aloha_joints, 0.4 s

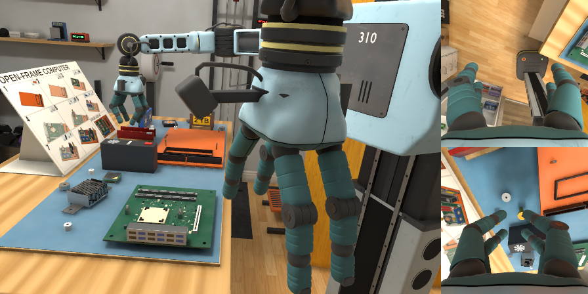R joints 80 77 -84 78 -88 83 35, 470 -512 128, 4 6 -100, -82 58 0, 24, tips 19 -20 131, 19 20 131, -19 20 131, -19 -20 131. L joints 105 68 -92 122 101 -97 145, 394 248 243, 0 0 -100, 0 -100 0, 112, tips 19 66 131, 19 -66 131, -19 -66 131, -19 66 131. Torso joints 748. Base. Camera 529 447 396, -34 -87 -35, -94 34 6
[1.837, 1.179, -1.602, 2.126, 1.771, -1.700, 2.529, 1.00, 0.019, 0.066, 0.131, 0.019, -0.066, 0.131, -0.019, -0.066, 0.131, -0.019, 0.066, 0.131, 1.395, 1.349, -1.470, 1.356, -1.537, 1.457, 0.619, 0.21, 0.019, -0.020, 0.131, 0.019, 0.020, 0.131, -0.019, 0.020, 0.131, -0.019, -0.020, 0.131, 0.748, 0.000, 0.000, 0.000]

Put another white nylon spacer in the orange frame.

[1.838, 1.181, -1.601, 2.127, 1.773, -1.700, 2.529, 1.00, 0.019, 0.066, 0.131, 0.019, -0.066, 0.131, -0.019, -0.066, 0.131, -0.019, 0.066, 0.131, 1.439, 1.027, -1.480, 1.212, -1.604, 1.509, 0.508, 0.21, 0.019, -0.020, 0.131, 0.019, 0.021, 0.131, -0.019, 0.019, 0.131, -0.019, -0.020, 0.131, 0.747, 0.000, 0.000, 0.000]
